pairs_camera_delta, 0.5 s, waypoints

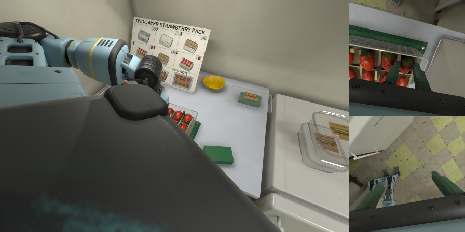R 425 382 101, 0 65 76, 60 61 -52, 110. L -82 3 589, -5 62 78, -90 -36 23, 30. Base. Head 53 50. Camera 525, 0 -65 -76

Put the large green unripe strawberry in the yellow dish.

L: position x=-26 y=-34 z=-26 rotation rx=+0.1 ry=-2.0 rz=-2.0 grip=+9 | base forward=+0 left=+0 turn_left=+0.0
